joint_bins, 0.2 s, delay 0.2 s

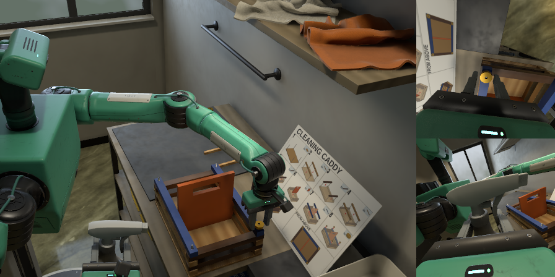R joints 72 106 -77 127 3 76 -87, 310 -321 313, -12 99 -1, 98 12 -17, 51. L joints 94 -6 -94 50 -85 89 164, 693 -104 131, -1 1 -100, -95 -31 0, 37. Torso joints 564. Base. Camera 462 -944 1018, 7 82 -57, 100 -7 3

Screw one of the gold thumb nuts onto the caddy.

128 128 128 128 128 128 128 107 128 128 128 128 128 128 129 0 128 128 128 128
